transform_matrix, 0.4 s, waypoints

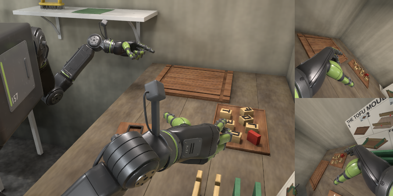R 535 -169 243, 10 97 -23, 99 -13 -11, 96, tips 15 -12 123, 21 106 124, 4 106 125, -13 107 122, -28 104 102. L 415 458 200, 67 -70 -25, -73 -68 -2, 72, tips 15 12 123, 15 -106 124, 6 -43 74, -10 -40 67, -21 -39 60. Base. Camera 434 -662 538, 0 90 -44, 100 0 0
right matrix: 0.135 0.986 0.101 0.535 0.214 -0.129 0.968 -0.169 0.967 -0.109 -0.228 0.243; gripper: 0.096; thumb: 0.015 -0.012 0.123; index: 0.021 0.106 0.124; middle: 0.004 0.106 0.125; ring: -0.013 0.107 0.122; little: -0.028 0.104 0.102
left matrix: 0.159 -0.729 0.666 0.415 -0.192 -0.684 -0.703 0.458 0.968 -0.016 -0.249 0.200; gripper: 0.072; thumb: 0.015 0.012 0.123; index: 0.015 -0.106 0.124; middle: 0.006 -0.043 0.074; ring: -0.010 -0.040 0.067; little: -0.021 -0.039 0.060
base: 0.000 0.000 0.000

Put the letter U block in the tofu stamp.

right matrix: 0.135 0.986 0.101 0.536 0.213 -0.128 0.969 -0.169 0.968 -0.109 -0.227 0.243
left matrix: 0.060 -0.855 0.515 0.505 -0.517 -0.468 -0.717 0.393 0.854 -0.224 -0.470 0.160; middle: 0.006 -0.043 0.075; ring: -0.010 -0.040 0.066
